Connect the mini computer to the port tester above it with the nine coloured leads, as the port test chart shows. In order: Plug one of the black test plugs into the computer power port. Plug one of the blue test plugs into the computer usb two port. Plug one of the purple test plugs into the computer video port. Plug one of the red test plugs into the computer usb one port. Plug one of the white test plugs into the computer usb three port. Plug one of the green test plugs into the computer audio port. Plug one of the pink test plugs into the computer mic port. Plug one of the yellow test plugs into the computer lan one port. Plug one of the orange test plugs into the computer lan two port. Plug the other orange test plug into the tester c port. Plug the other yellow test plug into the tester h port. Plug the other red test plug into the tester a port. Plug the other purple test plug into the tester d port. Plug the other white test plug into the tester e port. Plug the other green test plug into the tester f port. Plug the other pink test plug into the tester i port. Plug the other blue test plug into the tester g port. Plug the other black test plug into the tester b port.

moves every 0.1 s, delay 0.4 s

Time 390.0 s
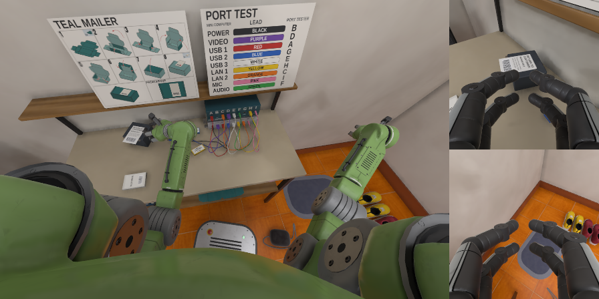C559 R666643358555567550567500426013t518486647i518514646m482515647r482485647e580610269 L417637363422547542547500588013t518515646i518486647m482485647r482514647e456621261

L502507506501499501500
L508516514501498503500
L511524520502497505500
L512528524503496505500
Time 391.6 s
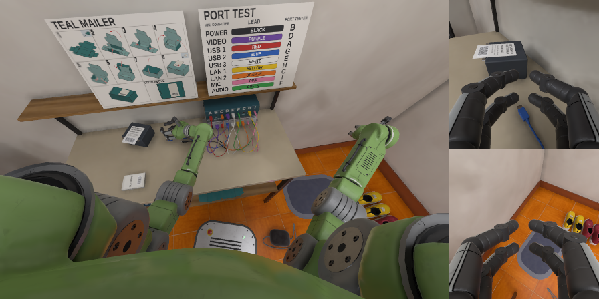C559 R666643357555567550567500426013t518486647i518514646m482515647r482485647e579610269 L424656379413534536539500592013t518515646i518486647m482485647r482514647e461624281

L501527504500498500500
L501531505
L501529504500499499500
L500524501
L500517499
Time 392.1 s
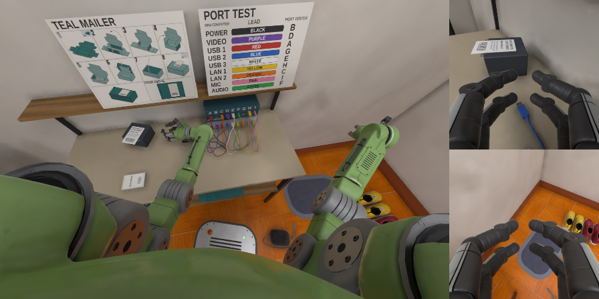C559 R666643357555567550567500426013t518486647i518514646m482515647r482485647e579610269 L425659379413534536538500593018t518518646i518483647m482483647r482517647e462625284

L500512499
L499508499500500500500
L499506499
hold
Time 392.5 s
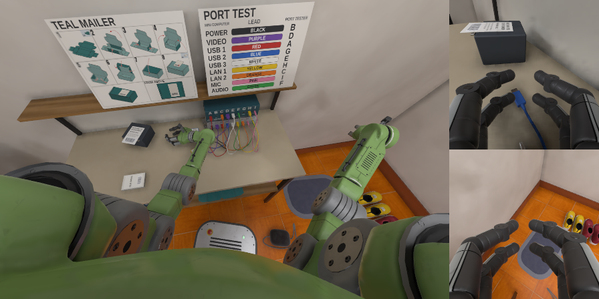C559 R665643357555567550567500426013t518486647i518514646m482515647r482485647e579610269 L425673381412534533535500593025t518520646i518480647m482480647r482520647e463626289

hold
L499502499
hold
Lt500498500i500503500m500504500r500497500
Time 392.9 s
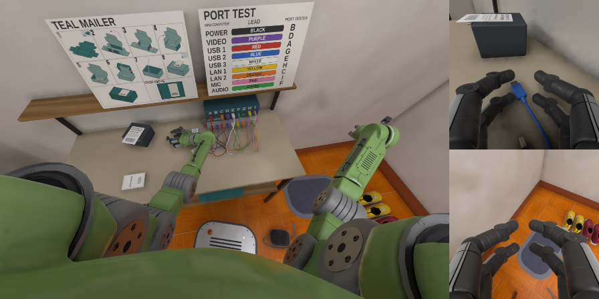C559 R666643357555567550567500426013t518486647i518514646m482515647r482485647e579610269 L425677382412534533535500594025t518520646i518480647m482479647r482520647e463627291

Lt500495500i500505500m500506500r500495500
Lr500495500
Lt500495500i500505500m500507499r500494500
Lt500495500i500505500m500508499r500495500
Lt500495500i500505500m500508499r500494500
Lt500495500i500505500m500508499r500494500
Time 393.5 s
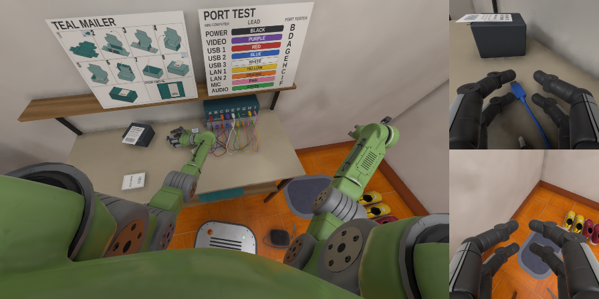C559 R665643358555567550567500426013t518486647i518514646m482515647r482485647e579610269 L425677382412534533536500593021t518518646i518482647m482479647r482518647e463626291

Lt500495500i500505500m500508499r500494500
Lt500495500i500505500m500508499r500494499
Lt500495500i500505500m500503499r500499499
Lt500495500i500505500m500503498
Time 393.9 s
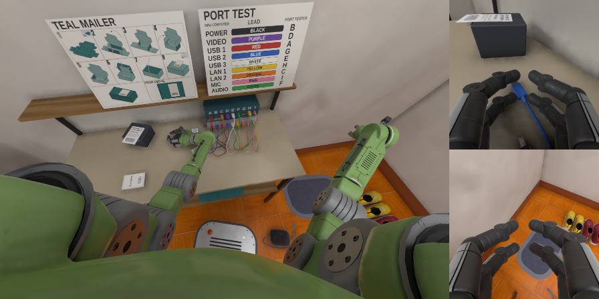C559 R665643358555567550567500426013t518486647i518514646m482515647r482485647e579610269 L425677382412534533536500593008t518512646i518488647m482483648r482512647e463626292

Lt500495500i500506500
Lt500494500i500507499
Lt500491495i500514493m500515494r500488495
Lt500496497i500508496m500510498r500493499
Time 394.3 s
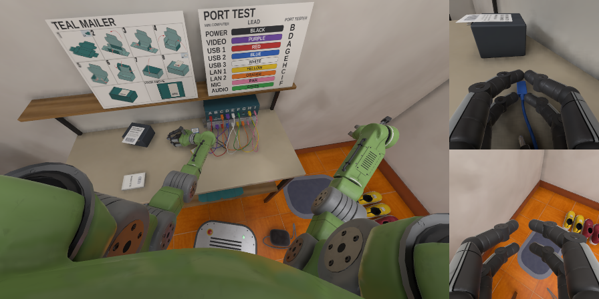C559 R665643358555567550567500426013t518486647i518514646m482515647r482485647e579610269 L425676382412534533535500593000t518506647i518492647m482485648r482508647e463626292

Lt500494497i500510496m500510498r500494499
Lt500490496i500514494m500514496r500490496
Lt500489495i500515492m500515494r500488494
Lt500489494i500517491m500516493r500487493
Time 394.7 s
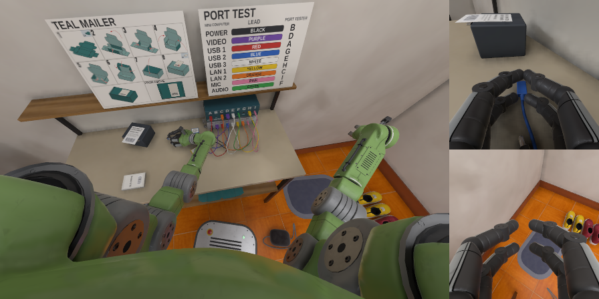C559 R666643358555567550567500426013t518486647i518514646m482515647r482485647e579610269 L425677382412534533536500593000t518504648i518493649m482486647r482507646e463626291

Lt500488494i500518491m500517492r500486493
Lt500487494i500519490m500519492r500484492
Lt500487493i500521489m500520491r500483491
Lt500486493i500522489m500521490r500482490
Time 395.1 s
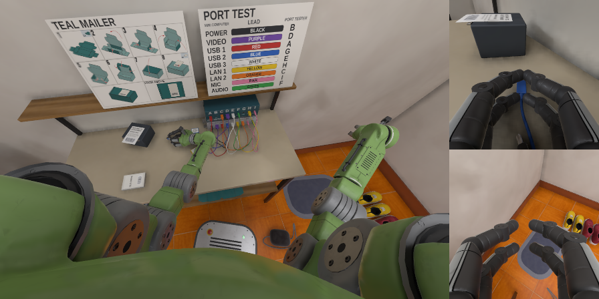C559 R665643358555567550567500426013t518486647i518514646m482515647r482485647e579610269 L425677382412534533536500593000t518504647i518494648m482487648r482506647e463626292

Lt500485492i500523487m500522489r500481489
Lt500484492i500524487m500524489r500479489
Lt500483491i500525486m500525488r500478488
Li500527485m500526487r500477487
Lt500482490i500528484m500527486r500476486
Lt500481489i500529483m500529485r500475485
Lt500480489i500530482m500530484r500474484
Lt500480488i500531481m500531483r500472483
Lt500479488i500532480m500532482r500471482
L498496499t500478487i500533479m500533481r500470481
L498484499t500477486i500534478m500534480r500469480
L499474499i500535477m500535479r500468479
L499474498t500476485i500536476m500536478r500467478
L499481498t500475485i500537475m500537477r500466477
Lt500475484i500538474m500538476r500465476
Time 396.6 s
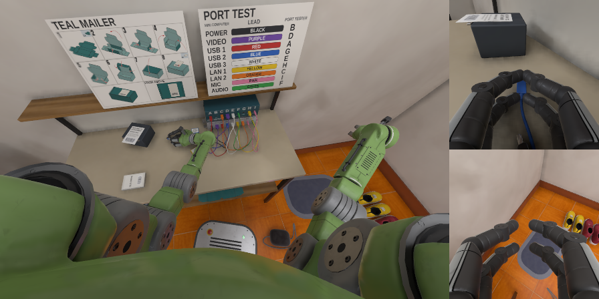C559 R665643358555567550567500426013t518486647i518514646m482515647r482485647e579610269 L425676382412534533536500593000t518503647i518494648m482487648r482506647e463626291

L500498500t500474483i500539472m500539474r500464474
Lt500473482i500540471m500540473r500463473
Li500541470m500541473r500462472
Lt500472481i500542469m500542471r500461471
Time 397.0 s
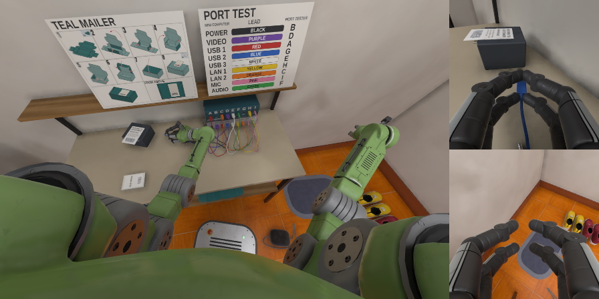C559 R666643357555567550567500426013t518486647i518514646m482515647r482485647e579610269 L425666381412535533536500593000t518503647i518494648m482487648r482506647e463625288

Lt500471480i500543467m500543470r500461470
Li500543466m500543469r500460469
Lt500470479i500544465m500544468r500459468
hold
